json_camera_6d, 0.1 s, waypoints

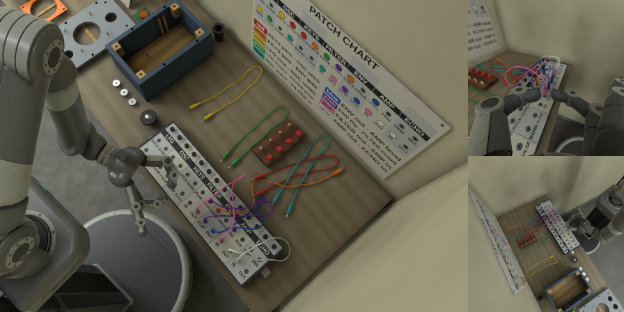R -169 97 1051, 84 53 15, -48 84 -26, 16, tips 0 -21 158, 30 123 159, 0 19 160, -30 124 158. Base. Camera 1184, -2 -32 -95
{"arm": {"position": [-0.169, 0.097, 1.051], "rotation": [0.266, -0.142, -0.954, -0.479, 0.839, -0.259], "gripper": 0.016, "thumb": [0.000, -0.021, 0.158], "index": [0.030, 0.123, 0.159], "middle": [0.000, 0.019, 0.160], "ring": [-0.030, 0.124, 0.158]}, "base": [0.000, 0.000, 0.000]}

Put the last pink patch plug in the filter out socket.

{"arm": {"position": [-0.156, 0.109, 1.061], "rotation": [0.264, -0.143, -0.954, -0.479, 0.839, -0.258], "gripper": 0.016, "thumb": [0.000, -0.020, 0.158], "index": [0.030, 0.124, 0.157], "middle": [0.000, 0.018, 0.160], "ring": [-0.030, 0.125, 0.157]}, "base": [0.000, 0.000, 0.000]}
